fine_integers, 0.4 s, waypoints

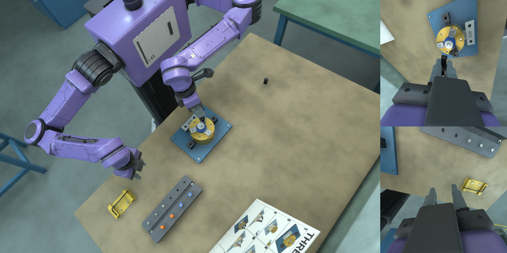R 358 -400 132, 0 0 -100, 46 -89 0, 40. L 405 -105 194, 25 5 -97, -85 49 -19, 14. Base. Camera 715 -342 898, -38 22 -90, 74 66 -15
35768,-40040,13246,30530,7361,-1,3970,40520,-10483,19438,-14711,24908,-1195,1428,0,0,0

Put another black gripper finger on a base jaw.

35775,-40023,13266,30544,7390,-9,3970,38581,-14509,15959,-14192,24907,-1522,732,-8,0,-1
